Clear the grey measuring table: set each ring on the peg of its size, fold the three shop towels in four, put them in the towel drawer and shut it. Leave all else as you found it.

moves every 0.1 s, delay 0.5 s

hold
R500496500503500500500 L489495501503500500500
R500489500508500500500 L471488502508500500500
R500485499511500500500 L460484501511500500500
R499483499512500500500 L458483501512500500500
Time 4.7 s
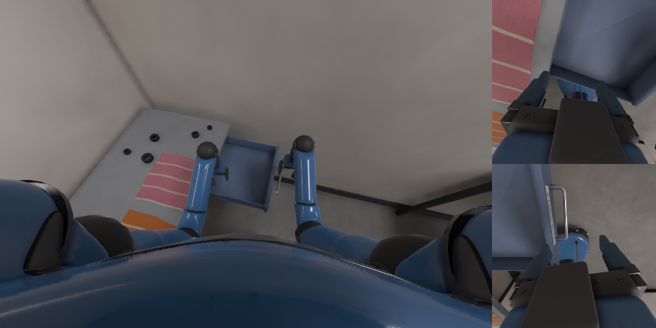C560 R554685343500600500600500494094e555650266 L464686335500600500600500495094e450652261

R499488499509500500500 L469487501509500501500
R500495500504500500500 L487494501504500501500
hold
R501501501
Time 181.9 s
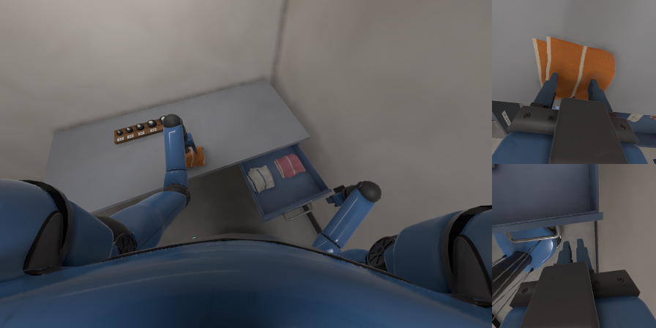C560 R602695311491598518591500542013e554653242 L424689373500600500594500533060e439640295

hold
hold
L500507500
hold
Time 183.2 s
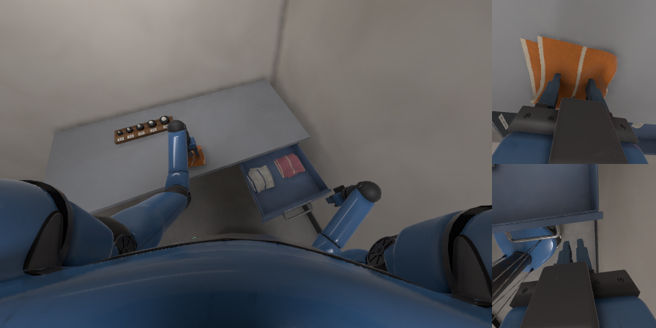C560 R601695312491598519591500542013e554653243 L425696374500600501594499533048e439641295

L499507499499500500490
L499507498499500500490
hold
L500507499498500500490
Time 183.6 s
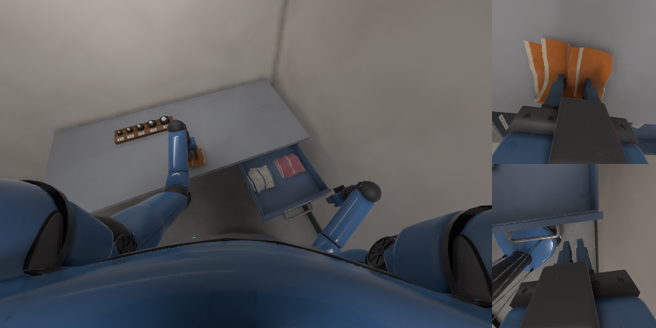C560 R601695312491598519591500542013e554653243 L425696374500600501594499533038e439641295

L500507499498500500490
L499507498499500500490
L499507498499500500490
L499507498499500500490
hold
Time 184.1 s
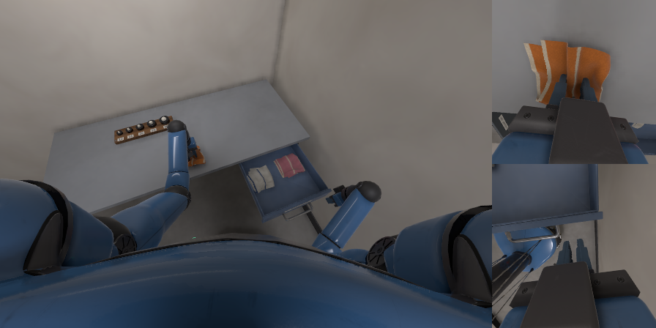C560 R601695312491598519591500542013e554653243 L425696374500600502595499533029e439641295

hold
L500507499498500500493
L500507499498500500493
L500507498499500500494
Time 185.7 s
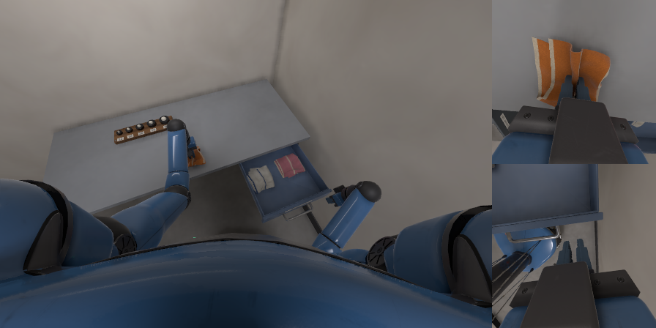C560 R601695311491598518591500542013e554653242 L425695373500600500595500532011e439641294

L500475499501500500500
L500471500502500501500
L500472500502500501500
L500472500502500500500
L500473501502500500500
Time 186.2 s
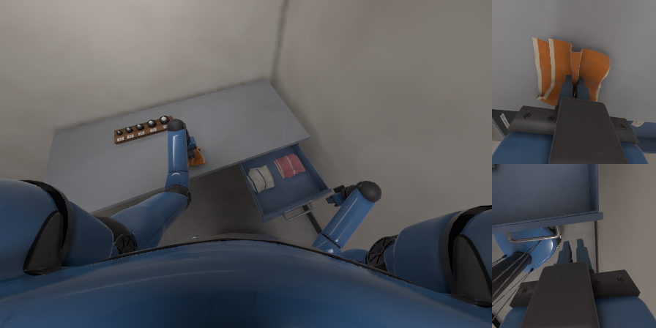C560 R602695311491598518591500542013e554653242 L425694373500600500595500532011e439641294

L500484501
L500495500
hold
hold
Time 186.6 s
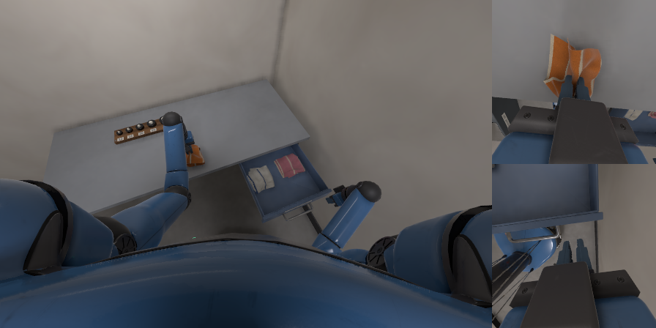C560 R601695311491598518591500542013e554653242 L425682373499600503595500532011e439641294

hold
hold
L495511498498500500500
L491522496495500499500
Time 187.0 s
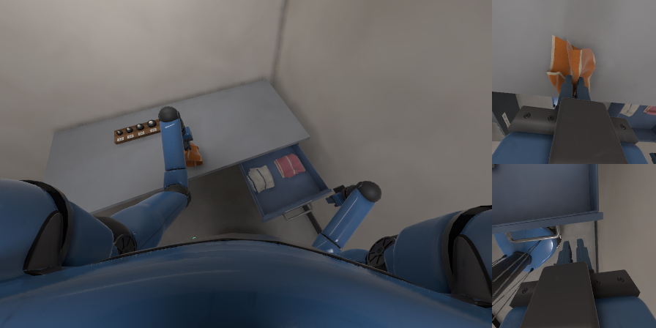C560 R602695311491598518591500542013e554653242 L425676373499600505595499532011e439640295

L494525497
L501523500
L505523502
L506522502
L505518502
L502514501
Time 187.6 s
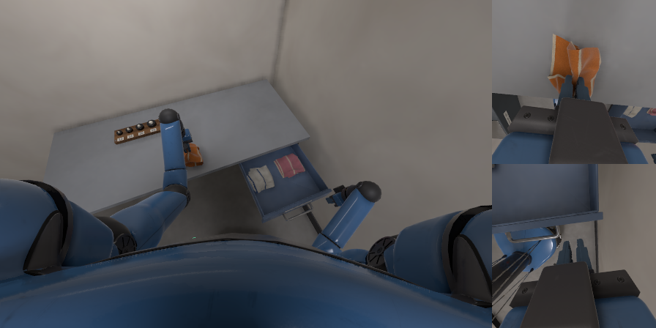C560 R601695311491598518591500542013e554653242 L423681372500600501595500532011e438640295

L501511500
L500510500500499500513
L500506500
hold
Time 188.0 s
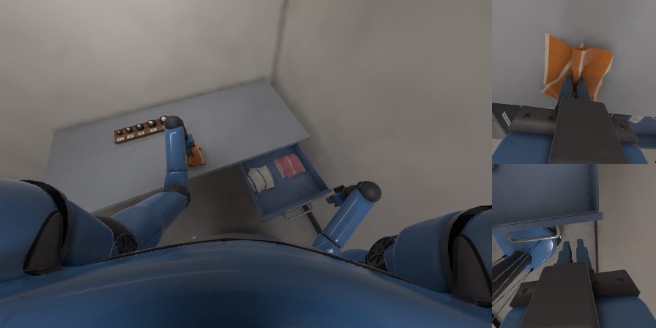C560 R601695311491598518591500542013e554653242 L424691373500600500595500532011e439640294

hold
hold
hold
L499503500499501500517
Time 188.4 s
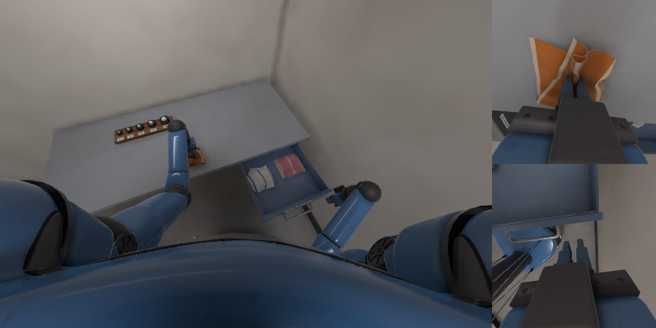C560 R601695311491598519591500542013e554653242 L425696373500600500594500533011e439641294

hold
L500503500500500500500
hold
L500503499500500500515
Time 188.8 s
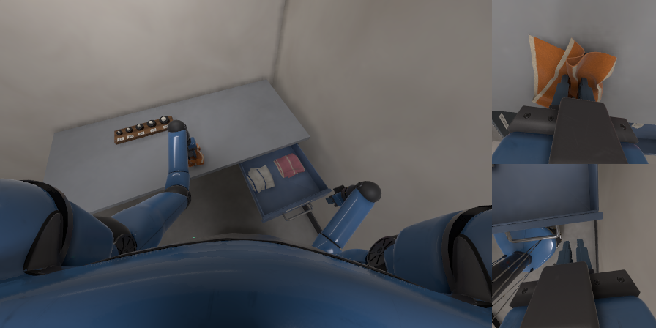C560 R601695311491598518591500542013e554653242 L425696373500600500594500533023e439641294

hold
hold
hold
L500503500499500499515
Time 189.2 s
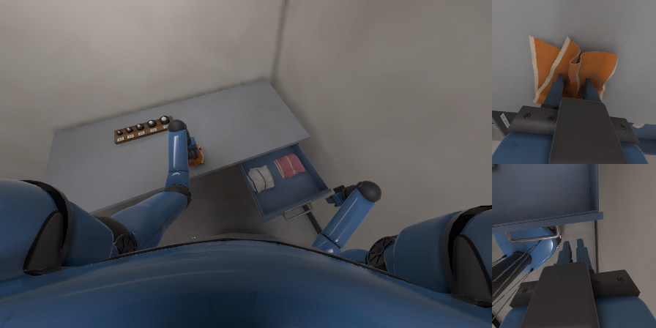C560 R601695311491598519591500542013e554653242 L425696373500600500595500533039e439640295

hold
L499503499
L499503499500500500500
hold
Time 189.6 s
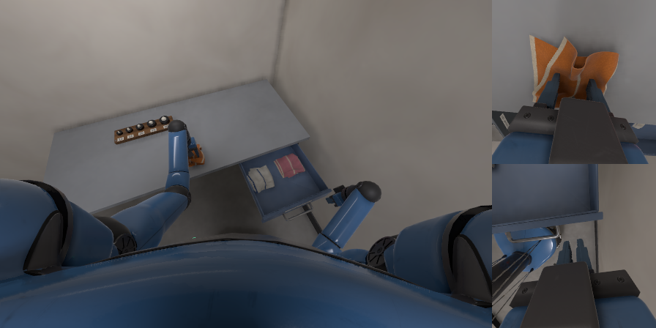C560 R601695311491598519591500542013e554653242 L425696373499600500595500533053e439641294

hold
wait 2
L499489500
L497475501500500500513
L493469507
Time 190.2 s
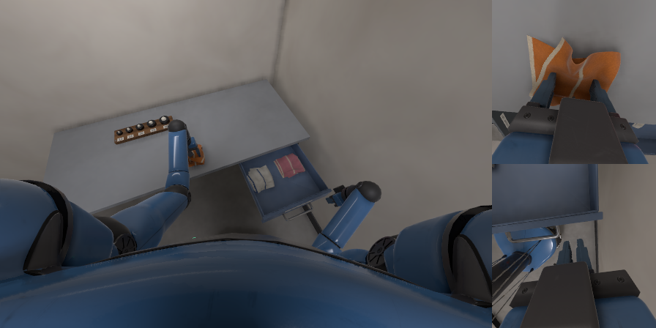C560 R601695311491598519591500542013e554653242 L425696373500600500595500533067e439640295

L490473509
L493483506
hold
hold
hold
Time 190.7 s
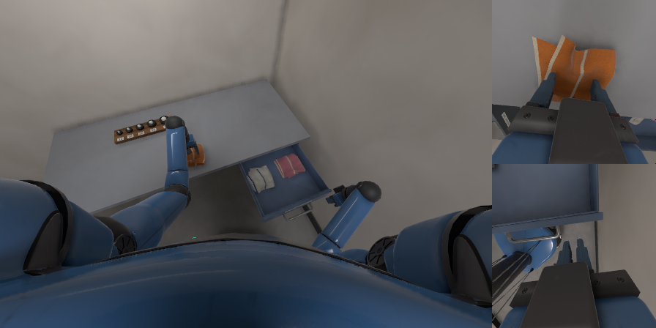C560 R602695311491598518591500542013e554653242 L424689373500600500595500533068e439640295

hold
L501505503500500500481
L502511506
L503513507
L503513506
L502515504
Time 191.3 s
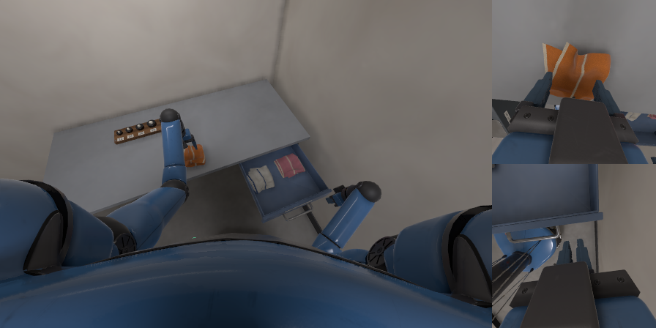C560 R602695311491598518591500542013e554653242 L422684376500600500595500533080e437638298

L501517502
L500515501
L500512500
L500510500
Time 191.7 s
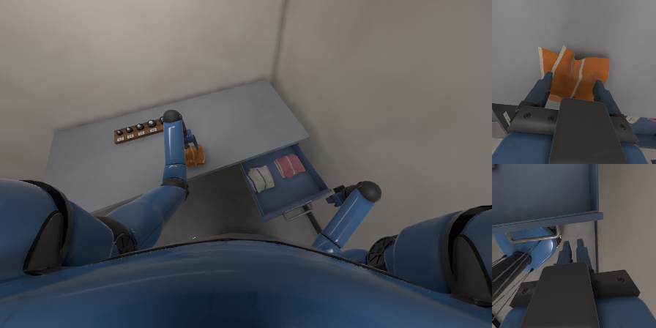C560 R602695311491598518591500542013e554653242 L422687378500600500595500533074e438637300

L500509500
L500508499
hold
hold
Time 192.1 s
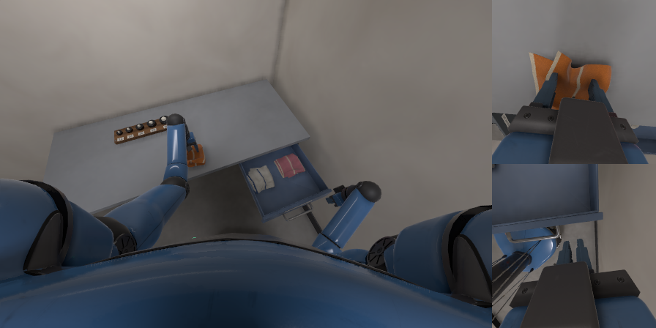C560 R601695311491598518591500542013e554653242 L423694379500600500595500533061e438636301

L500508499499500500490
L500508499499500500490
L500508499499500500490
L500508499499500500490
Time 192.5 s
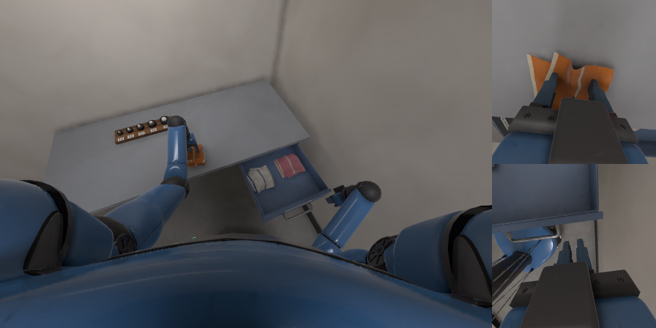C560 R601695312491598519591500542013e554653243 L423696380500600501595500533061e437636302

L500508499499500500490
L500508499499500500490
L499508498499500500490
L499508498499500500490
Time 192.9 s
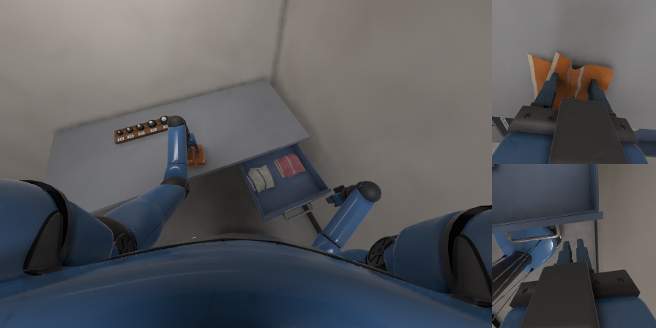C560 R601695312491598519591500542013e554653243 L423696380500600501595500533053e437636302

L499508498499500500490
L500508498499500500490
L500508498499500500490
L500508498499500500490
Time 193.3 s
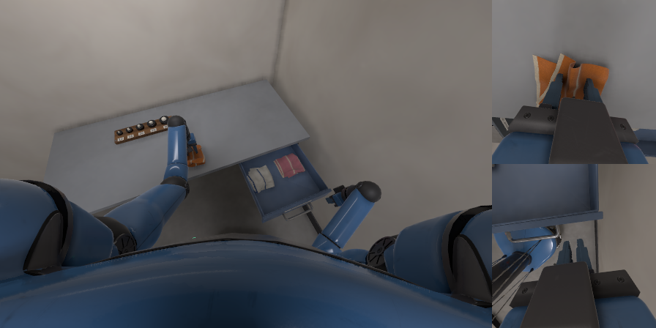C560 R601695312491598519591500542013e554653243 L423696380500600501595500532043e437636302

L499508498499500500490
L499508498499500500491
L499508498499500500493
L499508498499500500494
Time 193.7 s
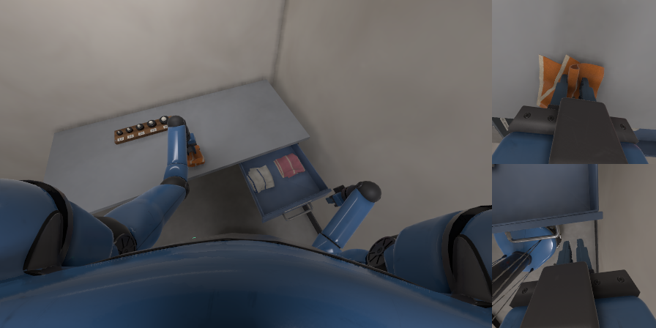C560 R601695312491598519591500542013e554653243 L423696380500600501595500532026e437636301

L499508498499499500494
L499505498499499500494
L499502498499500500494
L500499499
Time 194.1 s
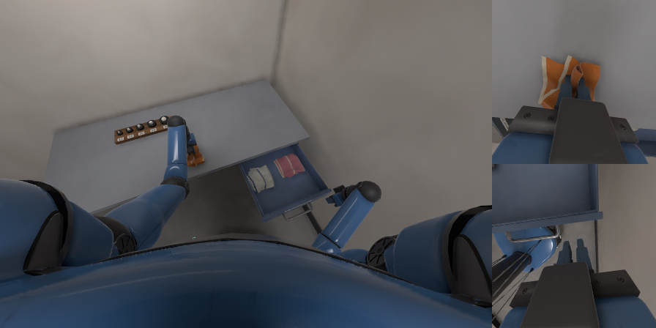C560 R601695312491598519591500542013e554653243 L423696380500600501595500532013e437636301

L500497499
L500497499
hold
hold
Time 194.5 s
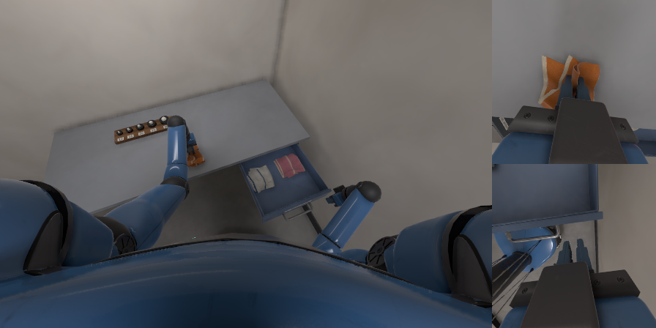C560 R601695312491598519591500542013e554653243 L423696380500600501594500533011e437636301

hold
hold
hold
L500487500
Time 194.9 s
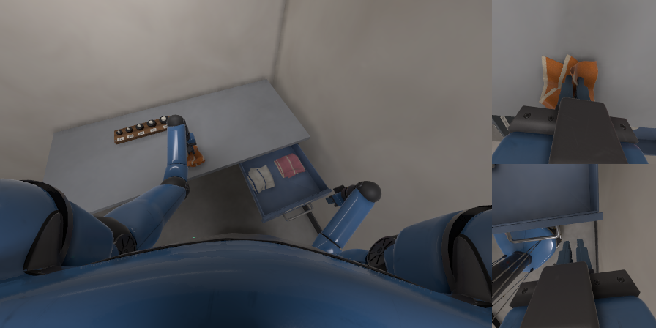C560 R602695311491598518591500542013e554653242 L423695379500600500594500533010e438636300

L500475500
L500471499
L500474499
L500484500
hold
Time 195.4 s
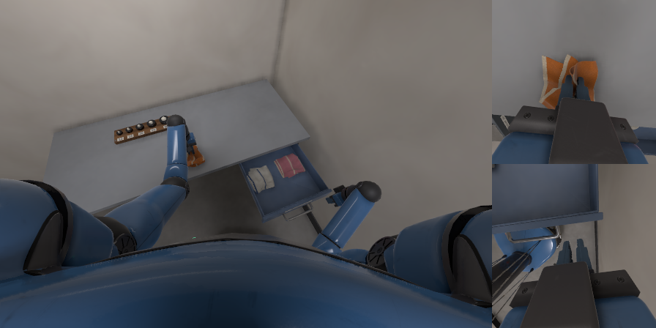C560 R602695311491598518591500542013e554653242 L423694379500600500594500533010e438636300

hold
L500500500
hold
hold
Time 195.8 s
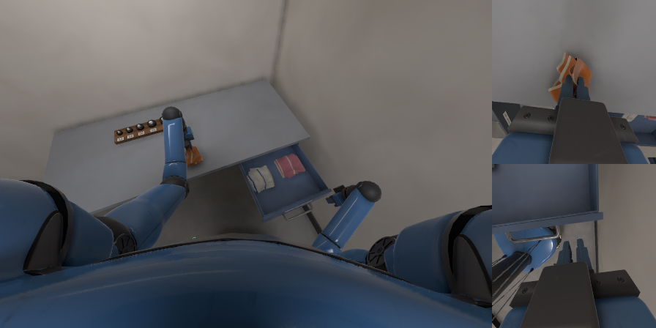C560 R601695311491598518591500542013e554653242 L423683379500600501594500533010e437636301

hold
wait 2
L507483499503500500500
L516468497506500501500
L531475492506499500500
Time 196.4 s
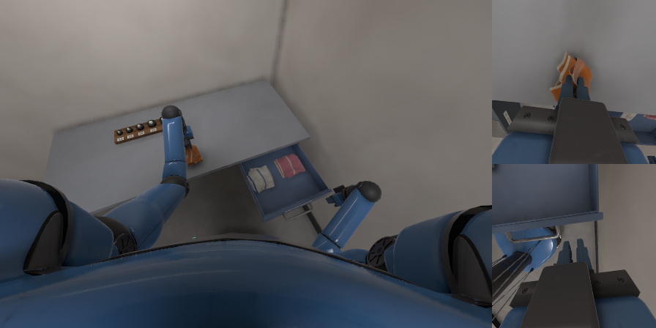C560 R601695311491598518591500542013e554653242 L423682379500600500594500533010e437636301

L546490488505499499500
L553497487504499498500
L554499486503499498500
L553500486502499498500
L553500486502499497500
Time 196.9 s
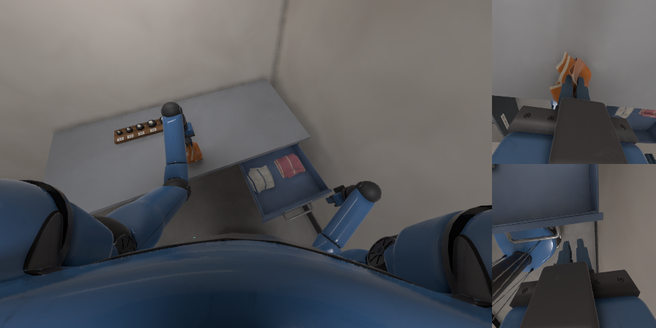C560 R602695311491598518591500542013e554653242 L428674378499600506594499533010e439637299

L553500486502499497500
L553500486501499498500
L552501484500499498500
L552502483
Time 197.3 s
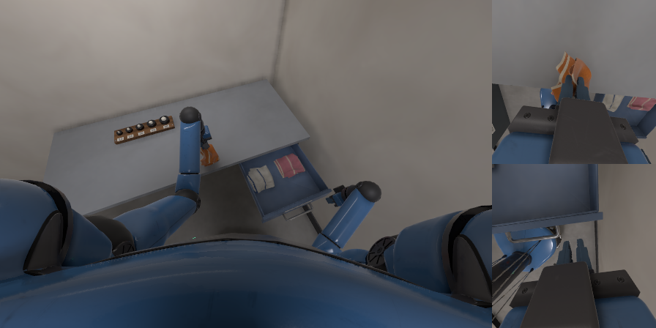C560 R601695311491598518591500542013e554653242 L451673372501599512594495534010e447642292

L551504482499499499500
L550505480498499499500
L549506479497500500500
L549507478497500500500
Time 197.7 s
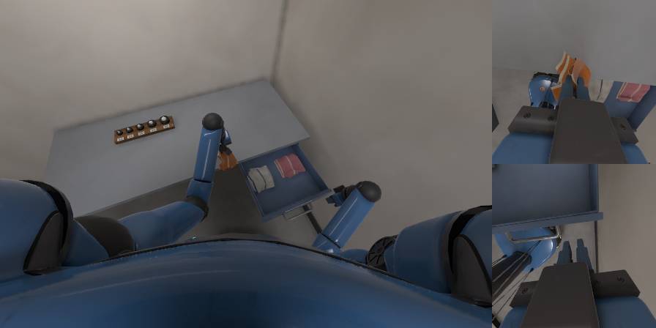C560 R602695311491598518591500542013e554653242 L475673366504599514593491536010e455645286

L548509476497500501500
L547509476496500501500
L547510475496500501500
L547511475496501500500
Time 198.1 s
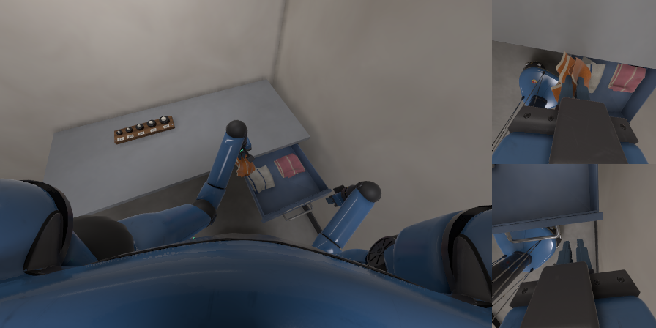C560 R601695311491598518591500542013e554653242 L497675358504599512592491537010e462645283

L547511475496500500500
L545514475496500501500
L538524479497500501500
L530536484498500500500
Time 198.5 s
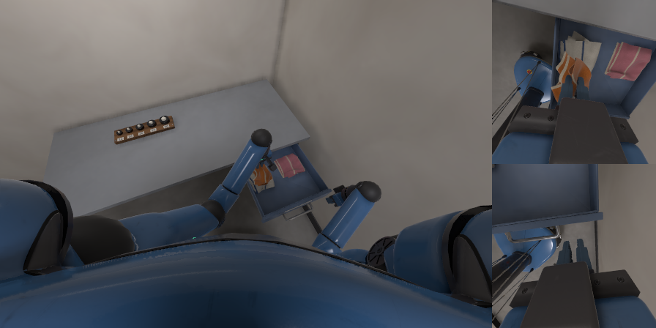C560 R601695311491598518591500542013e554653242 L518679348502600507592495538010e470644282

L517546491
L506550497
L500547500
L499539501
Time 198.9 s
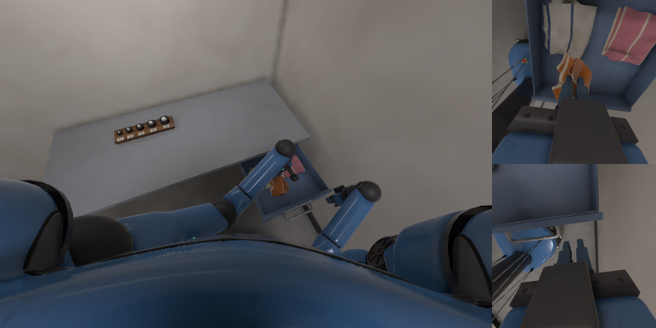C560 R601695311491598518591500542013e554653242 L539685337500600501593499538010e480640281

L499528501
L499519501
L499516500500500500500
L499516500
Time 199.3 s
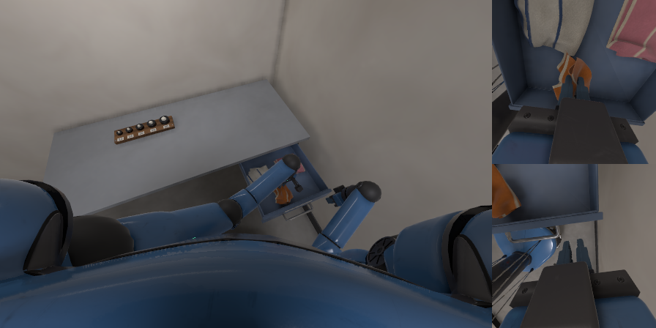C560 R601695311491598518591500542013e554653242 L545705333500600500593500538010e485638281

L499516500
L500514500
L500509500
hold
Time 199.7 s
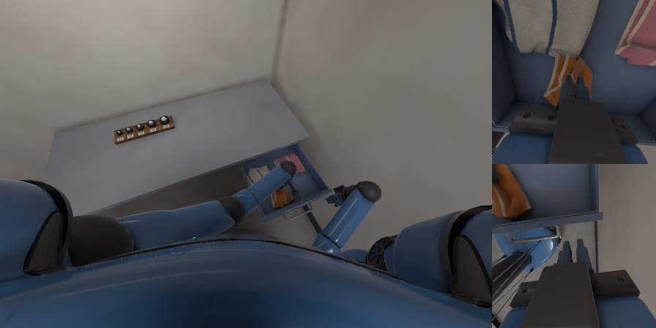C560 R601695311491598518591500542013e554653242 L545717333500600500593500538010e486637283

hold
hold
L500500500
hold
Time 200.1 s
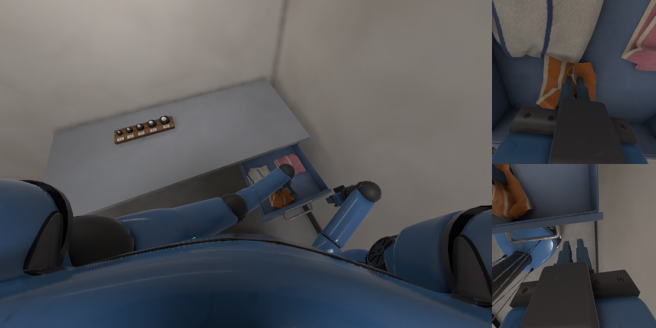C560 R602695311491598518591500542013e554653242 L545723333500600500593500538010e489635285

L500501500
hold
L500500500
hold
hold
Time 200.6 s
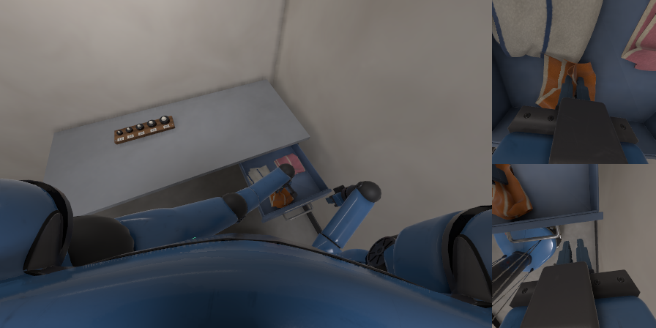C560 R602695311491598518591500542013e554653242 L545723334500600500593500538010e489634285

hold
L500500500
hold
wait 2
L500500500500500500520
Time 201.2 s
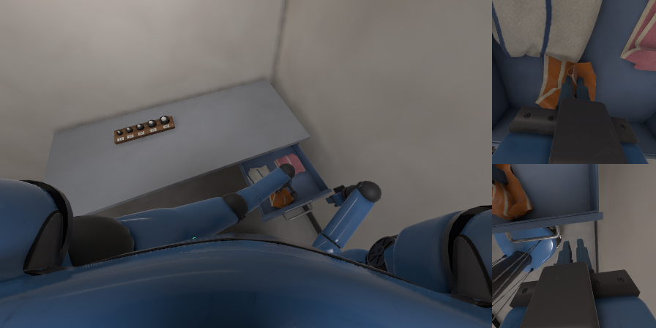C560 R602695311491598518591500542013e554653242 L546723334500600500593500538010e489634285

hold
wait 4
L500500500500500500520
hold
hold
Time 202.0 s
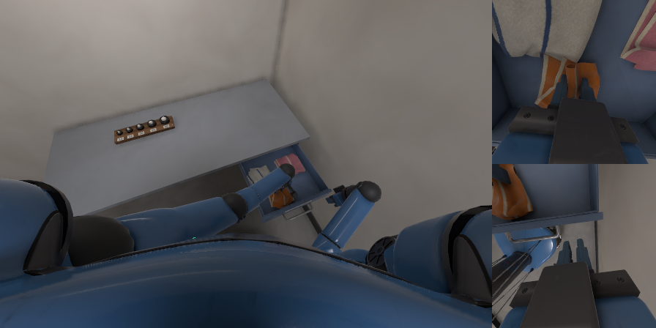C560 R601695311491598518591500542013e554653242 L545723334500600500593500538030e489634285

hold
L500500500500500500518
hold
hold
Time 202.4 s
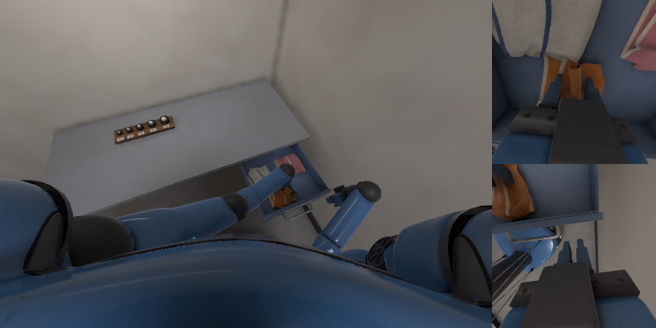C560 R601695311491598518591500542013e554653242 L546723334500600500593500538050e489634285

hold
L500500500500500500518
hold
hold
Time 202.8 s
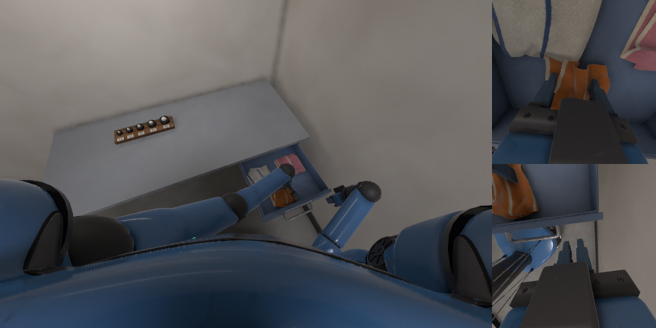C560 R601695311491598518591500542013e554653242 L546723334500600500593500538068e489634285

hold
hold
hold
hold
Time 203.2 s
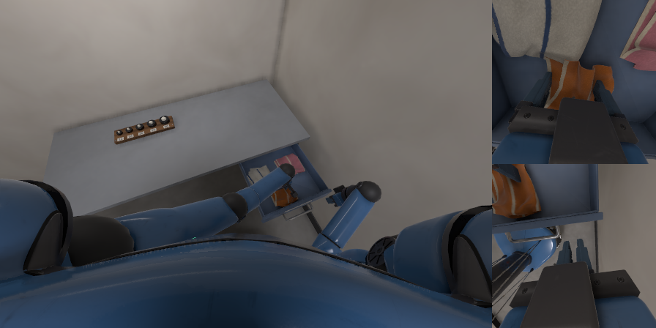C560 R601695311491598518591500542013e554653242 L546723334500600500593500538086e489634285

hold
L500487502503501501493
L501476505506502502474
L504480509510504503500
L507490513513505504470
L508500513512504504500
L506507510510503504500
L503512506506502502500
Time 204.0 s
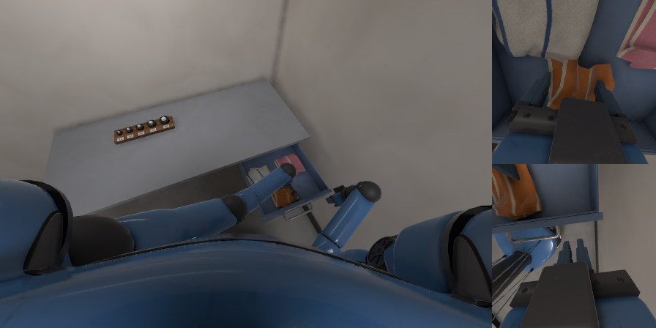C560 R601695311491598518591500542013e554653242 L546719334499600503593500537085e488635284

L501516501
L500514500
L500511500
L500506500
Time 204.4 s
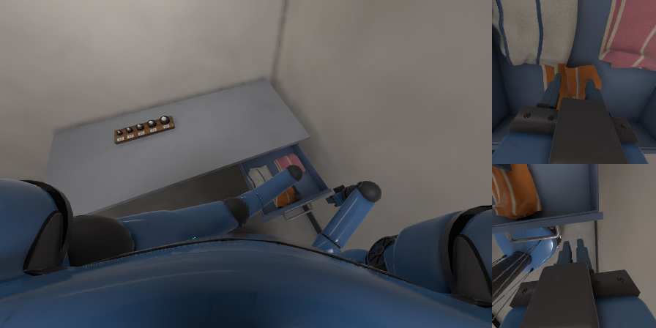C560 R601695311491598518591500542013e554653242 L548716340494598520595499531048e490635282

L499502499500500500510
L497502498
L494503498500499500520
L493503497500498500500
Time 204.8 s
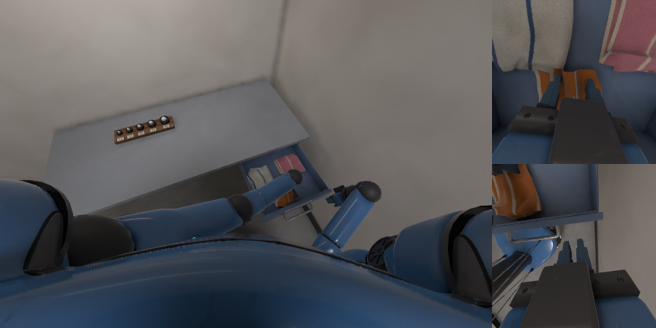C560 R602695311491598518591500542013e554653242 L549723340494597523596499530048e494632283

L492502496499498500525
L492503496
L494503498
L495503498500499501500
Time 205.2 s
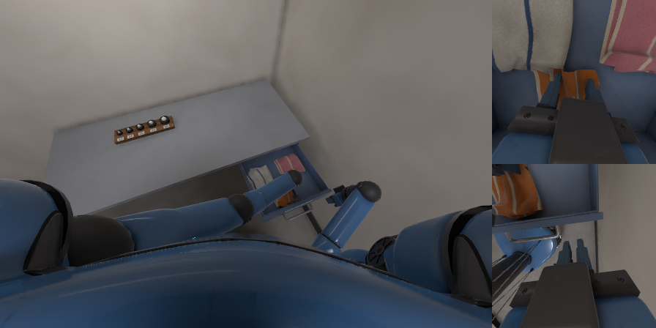C560 R601695311491598518591500542013e554653242 L549723340494597524595499530048e494632283

hold
hold
hold
R500513499 L497481499
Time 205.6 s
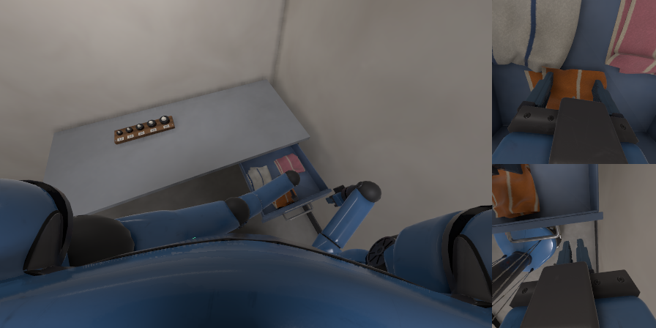C560 R602695311491598518591500542013e554653242 L546723339494597523595498532077e491635282

R501526497 L496458498
R501530496 L496446498
R501531496 L495445498500500500503
R501531496 L490447499
R501530496 L482451500500501501500
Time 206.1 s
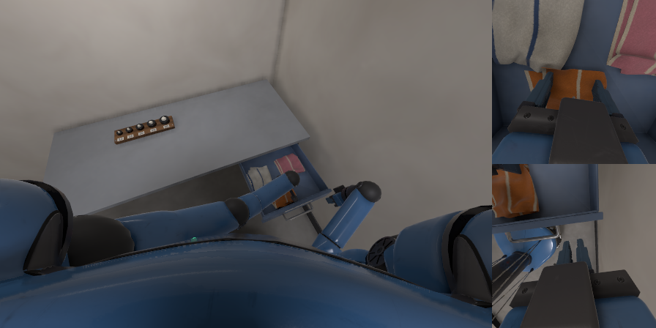C560 R601695311491598518591500542013e554653242 L546723339493597523595499533077e491635281

R501519498 L468465501500504501500
L454479502500506501500
L447489503500507501500
L445495503500507501500
